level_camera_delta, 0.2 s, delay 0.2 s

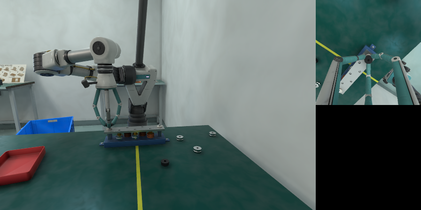R -199 238 659, 0 100 0, -29 0 96, 21, tips 0 -16 199, 15 7 199, -15 9 199. Base. Camera 329, 0 24 97, 100 0 0

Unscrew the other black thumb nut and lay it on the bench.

R501498501500399500485t500515495i478492492m522488491 B500500500
